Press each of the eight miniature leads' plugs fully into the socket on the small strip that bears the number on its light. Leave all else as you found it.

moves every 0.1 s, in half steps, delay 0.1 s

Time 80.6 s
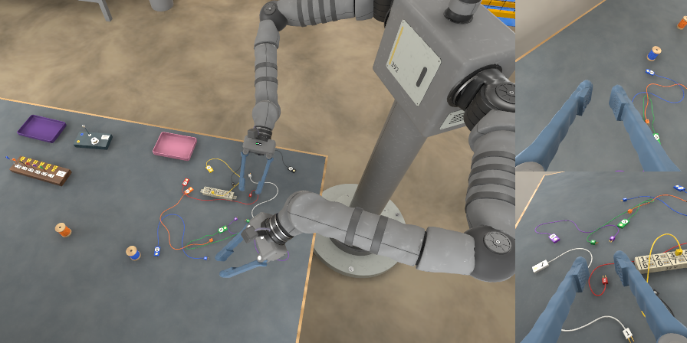C557 R491745389479544413403499523036e511681521 L476711317427564476468499595025e602657305

R500506500499498498479
R500510500
R500518500
R501522498
R501524498
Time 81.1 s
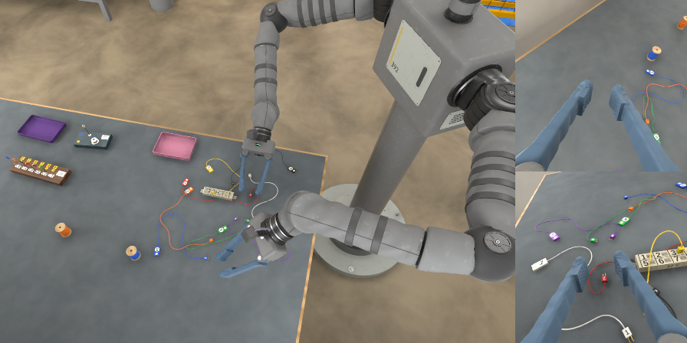C557 R491748389480544412402500522025e512684521 L476710317427564476468499595025e602657305

R500524500
R500522500
R502520501
hold
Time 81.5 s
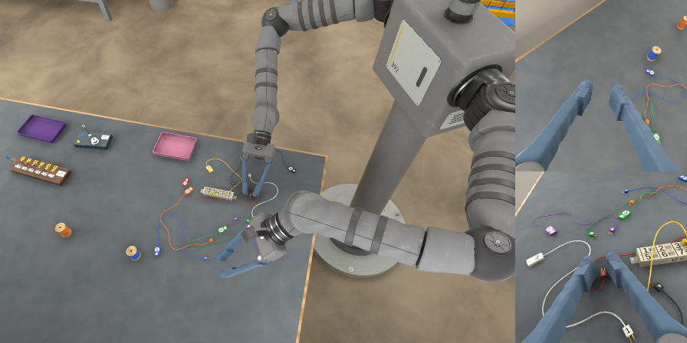C557 R491752389480544412402500522015e513687521 L476710317427564476468499595025e602657305

hold
hold
R500510500501500498493
hold
hold
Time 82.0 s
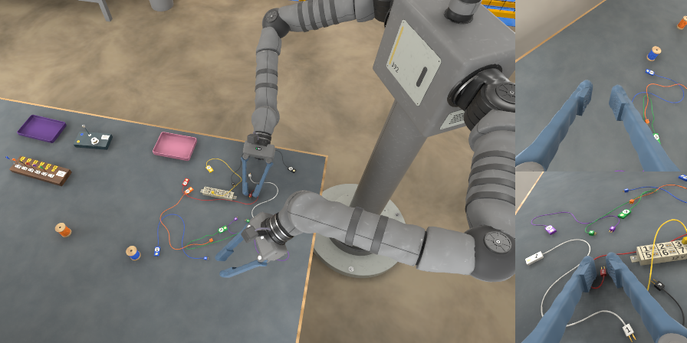C557 R491752389480543412402500522015e514687521 L476710317427564476468499595025e602657305

hold
hold
hold
R504510501502498499497
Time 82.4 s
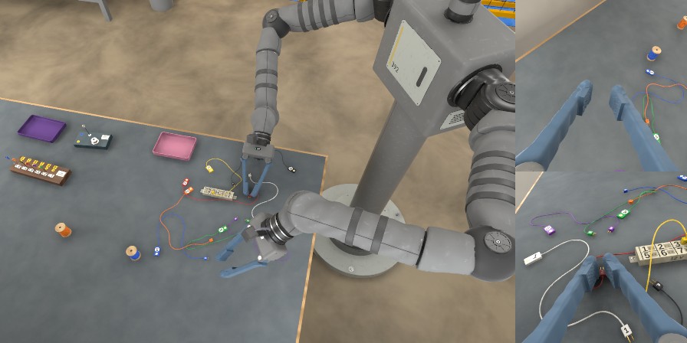C557 R490752389480543412402500522007e514688521 L476710317427564476468499595025e602657305

hold
hold
R504510501501500498500
hold
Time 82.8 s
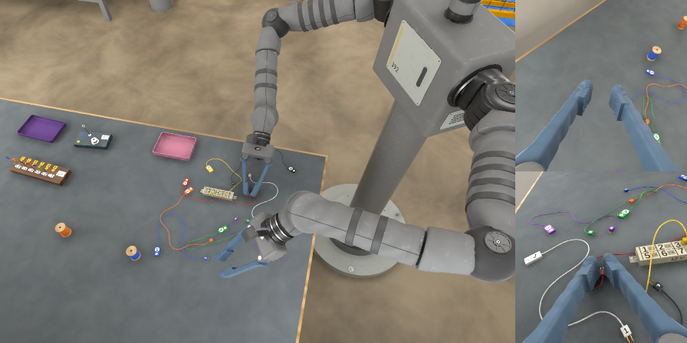C557 R491752389481543412402500521006e513687521 L476710317427564476468499595025e602657305

hold
R502488501
R499468502501500496500
R493456502502506486500
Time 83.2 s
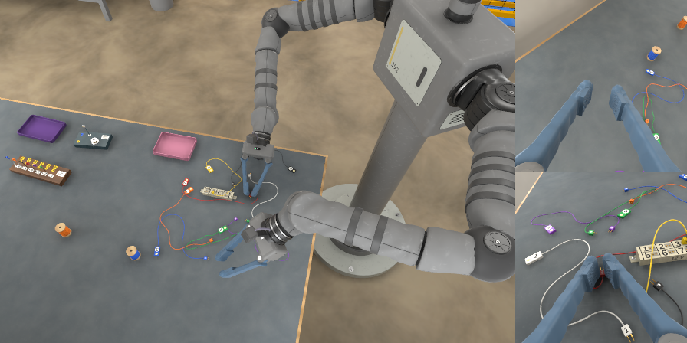C557 R491750389481544412402501521006e513685521 L476711317427564476468499595025e602657305

R488460505502514473500
R487470502502518465500
R486476504501520463500
R486482504501520461500
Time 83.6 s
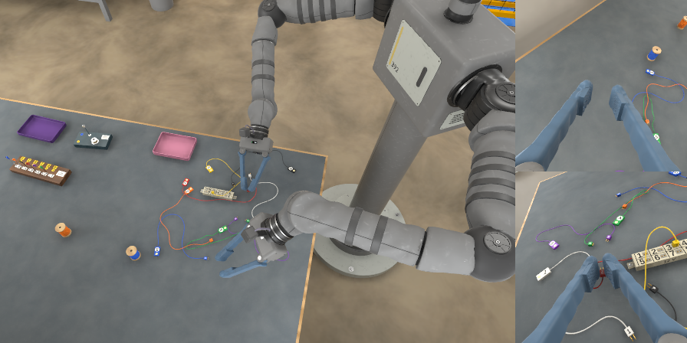C557 R488743389481548414407519531006e510674519 L476711317427564476468499595025e602657305

R486486504501522461500
R487486502503522463500
R487490502503522463500
R486490504503522463500
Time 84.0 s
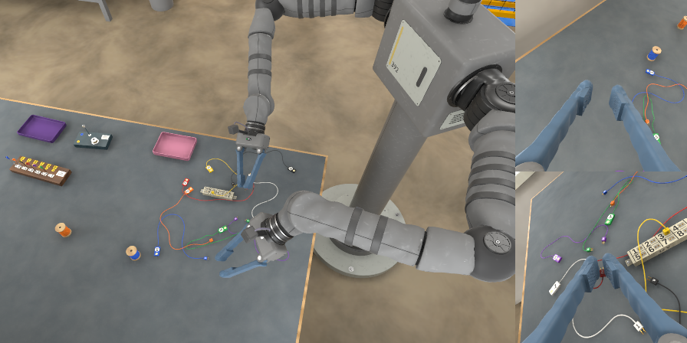C557 R486741390482553417419540543006e508666516 L476711317427564476468500595025e602657305

R486492506503524463500
R488492505503524463500
R489496503503524463500
R486496504502524465500
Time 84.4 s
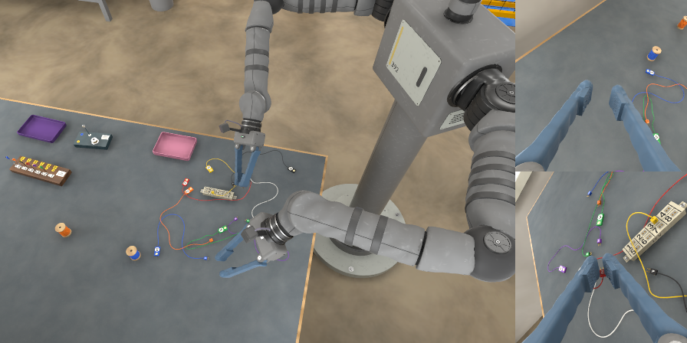C557 R484740391483558421438556555006e507658513 L476710317427564476468500595025e602657305

R486496504502526465500
R488496505502526465500
R488496505504526466500
R490498505504526466500
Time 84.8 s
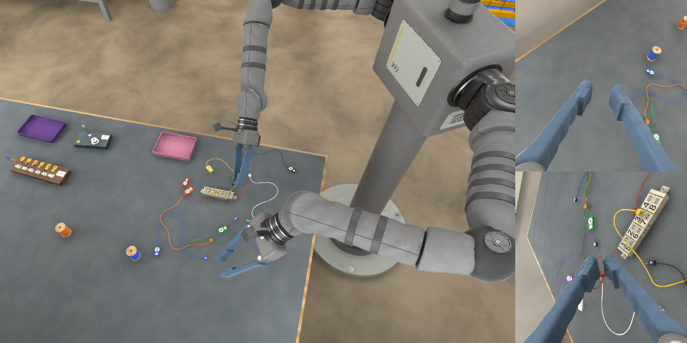C557 R481739392484563424462567564006e507650508 L476710317427564476468500595025e602657305

R489498503504528468500
R489500503504528468500
R488498505504528468500
R490498505504528468500
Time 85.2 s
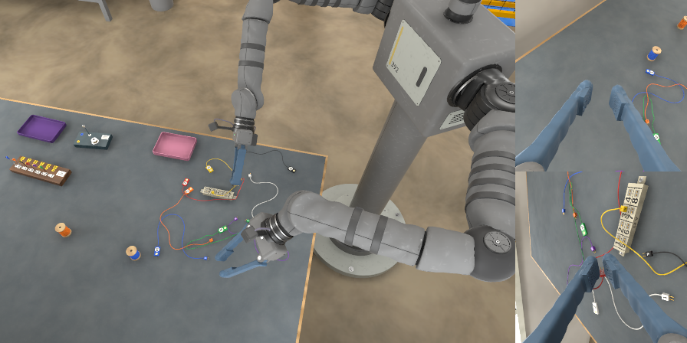C557 R479739392485568428488571570006e508641501 L476711317427564476468500595025e602657305

R490500505503530470500
R491500503502528471500
R491500503503524476500e513466458
R493498502503522478500e511478472
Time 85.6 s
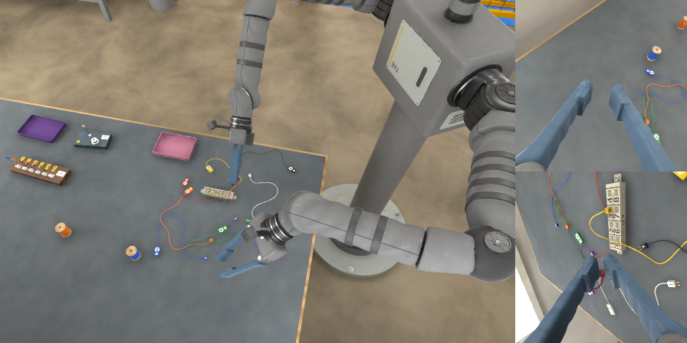C557 R478739393485572432513570570006e511633492 L476711317427564476468499595025e602657305

R493502504503524478500e505490485
R493500504503524478500e503494490
R491500503503526476500e503496490
R491500501504530472500e503496490
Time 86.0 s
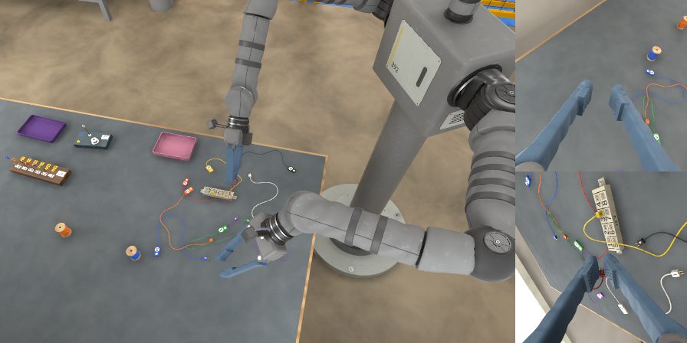C557 R476739394486575435533565568006e511632490 L476710317427564476468499595025e602657305

R491502503505532470500
R490504505504534472500e503496489
R490504505504534472500e503498490
R491502503502534471500e503500490
